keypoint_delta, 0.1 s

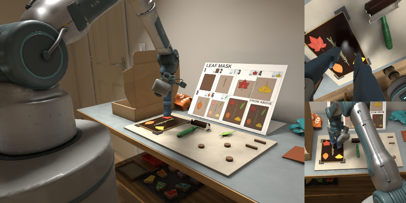R 50 303 956, -7 99 -12, -9 -13 -99, 41. Base. Camera 1176, -1 25 97, 100 6 0

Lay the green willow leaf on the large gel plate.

R547495477506500501459498516 B500500500
